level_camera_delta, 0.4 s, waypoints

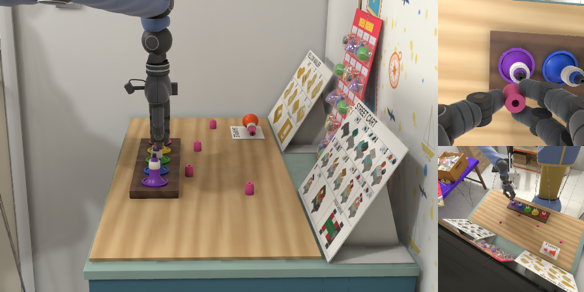R -151 532 1675, 0 100 4, -4 -4 100, 10, tips 0 -18 175, 15 17 178, -15 11 177. Base. Camera 695, 0 31 95, 100 -1 0

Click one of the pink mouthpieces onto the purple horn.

R498500512501500500490t500522489i500476489m500487494 B500501500
